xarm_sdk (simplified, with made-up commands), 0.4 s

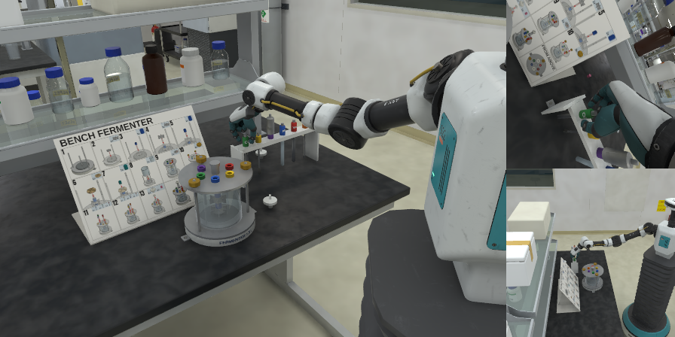R 499 -693 155, -6 -22 -97, 96 -26 0, 17, tips 15 24 124, 15 69 126, 6 43 74, -9 41 66, -21 39 60. Base. Camera 216 544 710, 18 -87 -46, -98 -19 -4
arm.set_servo_cartesian([499.3, -693.1, 154.9, 179.8, 13.2, 74.6])
arm.set_gripper_position(152)
arm.move_thumb(14.7, 24.0, 124.2)
arm.move_index(15.2, 69.1, 125.8)
arm.move_middle(6.3, 43.3, 73.9)
arm.move_ring(-9.5, 40.5, 66.1)
arm.move_little(-21.2, 38.9, 59.8)
base.move(0.0, 0.0, 0.0)

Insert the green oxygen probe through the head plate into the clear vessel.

arm.set_servo_cartesian([499.0, -693.2, 154.6, 179.8, 13.3, 74.6])
arm.set_gripper_position(79)
arm.move_thumb(14.7, 29.0, 124.2)
arm.move_index(15.2, 62.2, 125.3)
arm.move_middle(6.2, 43.3, 74.0)
arm.move_ring(-9.5, 40.6, 66.1)
arm.move_little(-21.1, 38.9, 59.8)
